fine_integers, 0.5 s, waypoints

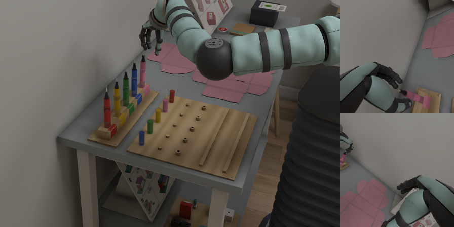R 419 -158 423, 0 0 -100, 100 0 0, 81, tips 13 -10 103, 18 89 104, 3 90 105. L 617 158 171, 1 0 -100, -92 40 -1, 33, tips 14 -16 104, 20 -63 105, 5 -61 105. Base. Camera -19 1213 765, 39 -73 -56, -87 -50 5
41940,-15757,42306,-22185,-22218,-2,8060,1261,-1033,10330,1784,8897,10428,339,8962,10529,61718,15798,17075,-17226,26201,-54,3302,1413,-1641,10436,2009,-6277,10509,506,-6128,10485,0,0,0

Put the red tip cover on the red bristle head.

41915,-15696,42322,-22191,-22221,-13,8060,1258,-1031,10331,1785,8896,10429,337,8960,10529,54577,14558,8624,-17893,25892,-6,3342,1321,-1618,10440,2032,-6274,10506,502,-6144,10446,3,-13,-1
